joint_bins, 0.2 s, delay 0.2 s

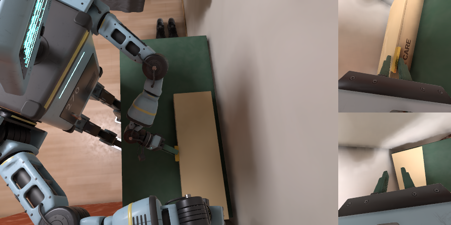R joints 116 28 -99 61 -96 73 -78, 693 -255 300, 42 -5 -90, -84 -39 -37, 35. L joints 88 -8 -124 84 5 -88 42, 512 -84 74, 95 -3 -30, -30 -13 -94, 21. Torso joints 491. Base. Camera 517 -168 1039, -9 25 -96, 94 35 0

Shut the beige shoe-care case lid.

128 128 128 128 128 128 128 81 126 127 127 124 126 128 129 49 128 128 128 128
